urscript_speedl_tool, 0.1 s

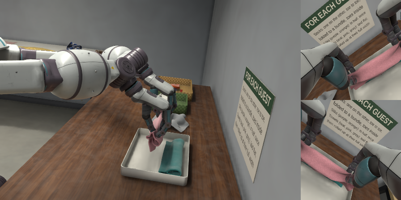R 66 440 924, 14 99 -2, 99 -14 -9, 0, tips 23 44 154, 29 67 155, 5 63 155. L 95 441 1100, 13 99 -2, -97 14 22, 9, tips 22 -39 154, 30 -69 155, 6 -69 155. Base. Camera 1402, 3 33 94, 100 -9 0

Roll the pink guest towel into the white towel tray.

speedl(in_tool([0.002, 0.000, 0.033, 0.00, 0.00, 0.00]), a=5) # right
rq_move(255) # right
set_thumb([0.000, 0.000, 0.000]) # right
set_index([0.000, 0.000, 0.000]) # right
set_middle([0.000, 0.000, 0.000]) # right
speedl(in_tool([-0.002, 0.000, 0.033, 0.00, 0.00, 0.00]), a=5) # left
rq_move(255) # left
set_thumb([0.000, 0.000, 0.000]) # left
set_index([0.000, 0.000, 0.000]) # left
set_middle([0.000, 0.000, 0.000]) # left
set_base([0.000, 0.000, 0.00])
